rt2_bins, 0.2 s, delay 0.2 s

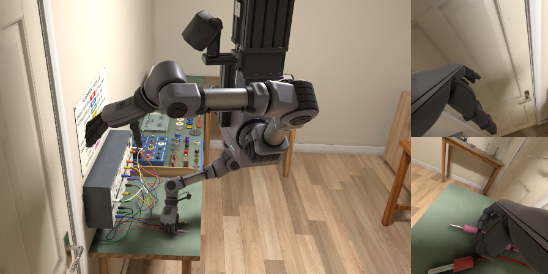R 248 -190 797, -17 9 -98, 48 88 -1, 0, tips 16 35 108, 22 55 109, 5 44 75, -11 40 66, -27 38 60. L 503 367 1620, 13 -18 -98, -98 15 -16, 96, tips 15 12 123, 26 -105 124, 5 -106 125, -16 -106 122, -40 -102 103. Base. Camera 514 1278 2103, -23 -86 -47, -97 24 4

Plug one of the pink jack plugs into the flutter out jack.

0 128 130 133 128 128 127 254 129 131 126 127 124 125 128 128 126 128 128 127 128 128 127 128 128 128 128 128 128 0 128 128 128 128 128 128 128 128 128 128 128 128 128 128 128 128 128 128
